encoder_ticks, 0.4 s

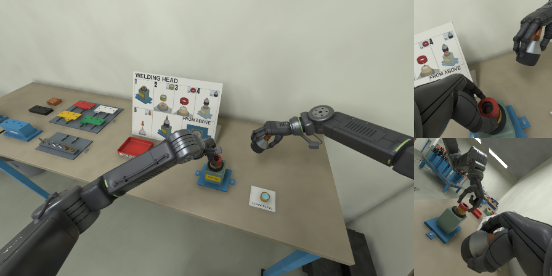R joints 71 62 -85 80 146 -55 -86, 539 -251 143, 10 39 -92, 24 88 40, 45, tips 13 9 104, 20 66 105, 5 67 105, -9 36 47, -18 35 42. L joints 52 18 -65 103 33 -70 69, 507 -80 125, -8 -38 -92, -98 20 0, 24, tips 13 -12 105, 13 -60 106, 5 -37 62, -9 -34 56, -18 -33 50. Torso joints 791. Base. Head -6 45. Camera 135 -10 604, 70 -7 -71, -11 -99 0
2851,2757,1085,2962,3712,1428,1073,45,13,9,104,20,66,105,5,67,105,-9,36,47,-18,35,42,2641,2257,1305,3223,2427,1249,2827,24,13,-12,105,13,-60,106,5,-37,62,-9,-34,56,-18,-33,50,791,0,0,2048,1979,2561

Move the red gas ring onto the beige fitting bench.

2852,2758,1085,2963,3712,1428,1074,30,14,31,101,19,55,104,5,56,103,-9,36,46,-18,35,42,2650,2257,1312,3232,2436,1234,2829,7,13,-21,104,13,-53,104,5,-37,59,-9,-34,54,-17,-34,48,791,0,0,2048,1980,2561
